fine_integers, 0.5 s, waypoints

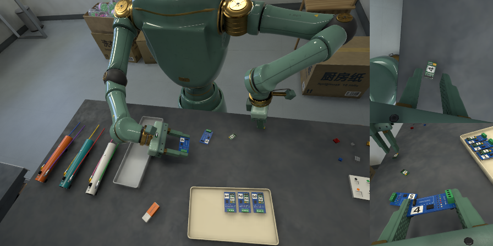R 547 171 69, -24 85 -47, 97 26 -1, 59. L 360 399 36, -2 14 -99, 100 3 -2, 28. Camera 820 384 664, -49 -34 -80, -36 92 -17
54739,17109,6868,-13211,-17080,-7742,5909,36040,39886,3614,-21095,-21660,-1368,2777

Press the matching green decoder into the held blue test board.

54742,17115,6882,-13210,-17078,-7743,4912,35876,39865,1983,-21338,-21474,-1509,2777
